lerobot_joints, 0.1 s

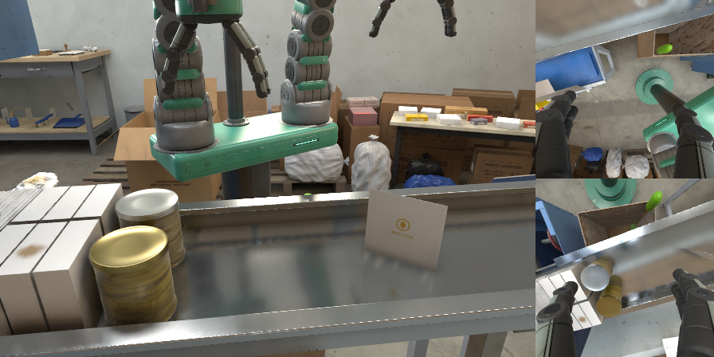R joints 17 5 -3 19 5 30 -64, 537 -330 275, 0 0 -100, 67 74 0, 126, tips 0 -75 146, 12 74 147, -12 74 147. L joints -11 4 0 17 0 33 59, 519 124 336, 0 0 -100, -67 -74 0, 126, tips 0 75 145, 12 -74 147, -12 -74 147. Camera 1075 -569 374, -78 48 -40, 53 85 -2
{"right_j1.pos": 17.0, "right_j2.pos": 5.1, "right_j3.pos": -2.6, "right_j4.pos": 19.0, "right_j5.pos": 5.1, "right_j6.pos": 29.5, "right_j7.pos": -63.5, "right_grip.pos": 100, "right_thumb_x.pos": 0.0, "right_thumb_y.pos": -74.9, "right_thumb_z.pos": 145.6, "right_index_x.pos": 11.5, "right_index_y.pos": 73.6, "right_index_z.pos": 146.8, "right_middle_x.pos": -11.5, "right_middle_y.pos": 73.6, "right_middle_z.pos": 146.8, "left_j1.pos": -10.9, "left_j2.pos": 4.2, "left_j3.pos": 0.0, "left_j4.pos": 17.0, "left_j5.pos": -0.1, "left_j6.pos": 33.0, "left_j7.pos": 58.7, "left_grip.pos": 100, "left_thumb_x.pos": 0.0, "left_thumb_y.pos": 75.2, "left_thumb_z.pos": 145.4, "left_index_x.pos": 11.5, "left_index_y.pos": -74.1, "left_index_z.pos": 146.5, "left_middle_x.pos": -11.5, "left_middle_y.pos": -74.1, "left_middle_z.pos": 146.5}

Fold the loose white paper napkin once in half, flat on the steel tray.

{"right_j1.pos": 17.0, "right_j2.pos": 5.1, "right_j3.pos": -2.6, "right_j4.pos": 19.0, "right_j5.pos": 5.1, "right_j6.pos": 29.5, "right_j7.pos": -63.5, "right_grip.pos": 100, "right_thumb_x.pos": 0.0, "right_thumb_y.pos": -74.9, "right_thumb_z.pos": 145.6, "right_index_x.pos": 11.5, "right_index_y.pos": 73.6, "right_index_z.pos": 146.8, "right_middle_x.pos": -11.5, "right_middle_y.pos": 73.6, "right_middle_z.pos": 146.8, "left_j1.pos": -10.9, "left_j2.pos": 4.2, "left_j3.pos": 0.0, "left_j4.pos": 17.0, "left_j5.pos": -0.1, "left_j6.pos": 33.0, "left_j7.pos": 58.7, "left_grip.pos": 100, "left_thumb_x.pos": 0.0, "left_thumb_y.pos": 75.2, "left_thumb_z.pos": 145.4, "left_index_x.pos": 11.5, "left_index_y.pos": -74.1, "left_index_z.pos": 146.5, "left_middle_x.pos": -11.5, "left_middle_y.pos": -74.1, "left_middle_z.pos": 146.5}
